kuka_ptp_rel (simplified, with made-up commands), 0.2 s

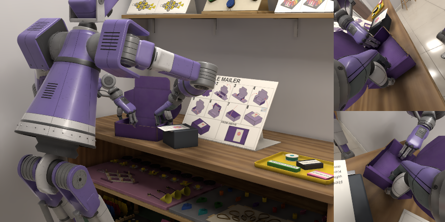R joints 89 38 -89 88 98 -57 -56, 463 -83 31, 2 -11 -99, -13 99 -11, 4, tips 15 33 123, 23 52 125, 7 51 124, -10 43 56. L joints 50 39 -40 106 63 -73 -48, 445 115 32, 16 12 -98, -8 99 11, 21, tips 15 -30 124, 24 -66 125, 6 -65 125, -10 -42 59. Torso joints 466. Base. Camera -1251 -1174 524, 83 52 -19, 53 -85 0

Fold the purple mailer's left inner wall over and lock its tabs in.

R: GRIP(0.0)
L: GRIP(3.6)
L: SET_thumb({thumb_x 1.9, thumb_y -18.9, thumb_z -6.8})
L: SET_index({index_x -1.9, index_y 8.2, index_z -3.0})
L: SET_middle({middle_x -1.0, middle_y 8.1, middle_z -4.1})
